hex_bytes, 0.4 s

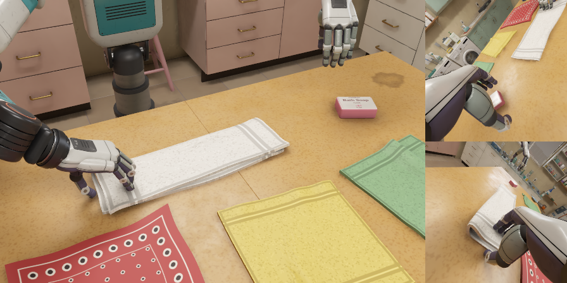R -202 549 562, 10 99 5, 88 -11 46, 50, tips 15 15 122, 21 80 123, 4 80 123, -13 81 120, -28 82 106. L 262 440 889, 0 100 0, 3 0 100, 75, tips 15 -3 122, 21 -92 122, 4 -93 123, -13 -93 119, -28 -93 103. Camera 568, 0 62 78, 100 1 0

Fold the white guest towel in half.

8008008008008008008F58018398008007DE8028007A680080178D8017FE79D8128007FF80080080080032C800800800800800800800800800800800800800800800
